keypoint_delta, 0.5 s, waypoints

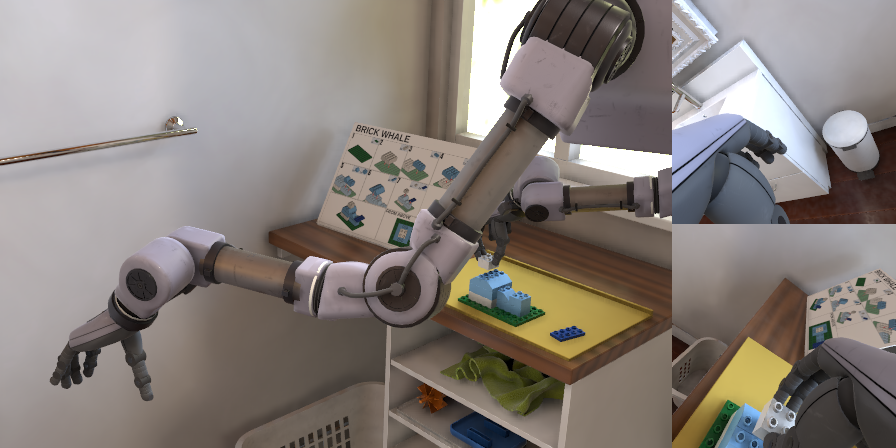R 330 645 1609, 0 100 0, -57 0 82, 26, tips 14 27 124, 22 68 125, 5 68 125, -12 42 56, -28 40 51. L -311 605 1018, 0 100 0, 89 0 -46, 96, tips 15 12 123, 26 -105 124, 5 -106 125, -16 -106 122, -40 -102 103. Base. Camera 758, 0 34 94, 100 -1 0

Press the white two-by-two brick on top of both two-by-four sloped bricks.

R508503491493500514506500488t504530488i499483495m500485494r500499500l500500501 L500500500499500501499499500 B500500500
